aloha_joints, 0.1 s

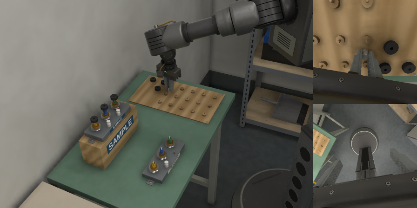R joints 132 15 -83 134 -70 40 -141, 306 -81 478, 0 0 -100, 0 -100 0, 110. L joints 54 57 -82 86 -66 -17 52, 446 457 21, 0 0 -100, 88 47 0, 14. Torso joints 896. Base. Camera -889 1000 1125, 72 -26 -64, -37 -93 -5
[0.949, 0.997, -1.431, 1.499, -1.149, -0.289, 0.899, 0.12, 2.300, 0.265, -1.451, 2.344, -1.223, 0.700, -2.461, 1.00, 0.896, 0.000, 0.000, 0.000]

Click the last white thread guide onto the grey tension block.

[0.988, 1.038, -1.408, 1.582, -1.220, -0.284, 0.953, 0.06, 2.301, 0.265, -1.449, 2.346, -1.222, 0.700, -2.459, 1.00, 0.896, 0.000, 0.000, 0.000]
